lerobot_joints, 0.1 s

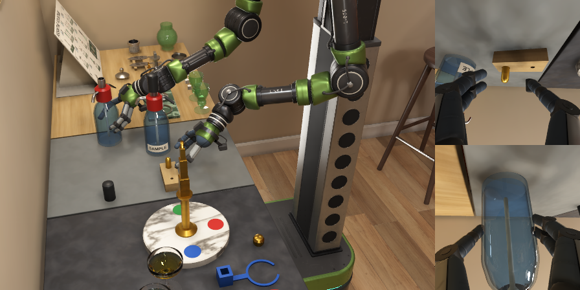R joints -16 8 66 -67 -37 -33, 667 -102 76, 74 32 -59, -40 92 0, 76, tips 0 -46 145, 12 47 146, -12 46 146. L joints -24 -20 98 -59 -58 -39, 466 155 78, 69 -18 -70, 25 97 -1, 70, tips 0 44 145, 12 -43 147, -12 -43 146. Torso joints 755. Base. Camera 653 1363 951, -20 -80 -57, -97 24 0
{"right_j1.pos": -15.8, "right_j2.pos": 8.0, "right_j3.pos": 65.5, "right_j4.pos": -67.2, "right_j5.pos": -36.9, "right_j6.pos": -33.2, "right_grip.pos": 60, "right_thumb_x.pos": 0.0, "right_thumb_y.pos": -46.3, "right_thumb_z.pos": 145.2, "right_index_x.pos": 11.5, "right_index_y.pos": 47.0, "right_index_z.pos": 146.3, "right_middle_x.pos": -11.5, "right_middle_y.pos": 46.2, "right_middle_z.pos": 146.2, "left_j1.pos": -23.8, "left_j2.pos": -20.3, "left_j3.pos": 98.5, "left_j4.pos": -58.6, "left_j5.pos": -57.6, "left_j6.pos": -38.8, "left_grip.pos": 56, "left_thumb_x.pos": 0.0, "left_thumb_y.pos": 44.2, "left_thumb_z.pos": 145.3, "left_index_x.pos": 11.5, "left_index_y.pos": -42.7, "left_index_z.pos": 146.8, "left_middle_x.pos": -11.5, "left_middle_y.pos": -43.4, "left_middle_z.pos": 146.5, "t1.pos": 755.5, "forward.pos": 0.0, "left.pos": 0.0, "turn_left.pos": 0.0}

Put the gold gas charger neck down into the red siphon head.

{"right_j1.pos": -15.8, "right_j2.pos": 7.9, "right_j3.pos": 65.9, "right_j4.pos": -67.0, "right_j5.pos": -37.0, "right_j6.pos": -33.4, "right_grip.pos": 48, "right_thumb_x.pos": 0.0, "right_thumb_y.pos": -16.6, "right_thumb_z.pos": 140.9, "right_index_x.pos": 11.5, "right_index_y.pos": 21.8, "right_index_z.pos": 142.7, "right_middle_x.pos": -11.5, "right_middle_y.pos": 22.0, "right_middle_z.pos": 142.8, "left_j1.pos": -24.1, "left_j2.pos": -20.8, "left_j3.pos": 98.4, "left_j4.pos": -58.6, "left_j5.pos": -57.3, "left_j6.pos": -39.1, "left_grip.pos": 56, "left_thumb_x.pos": 0.0, "left_thumb_y.pos": 44.4, "left_thumb_z.pos": 145.3, "left_index_x.pos": 11.5, "left_index_y.pos": -43.0, "left_index_z.pos": 146.8, "left_middle_x.pos": -11.5, "left_middle_y.pos": -43.9, "left_middle_z.pos": 146.4, "t1.pos": 755.7, "forward.pos": 0.2, "left.pos": -0.2, "turn_left.pos": 0.0}
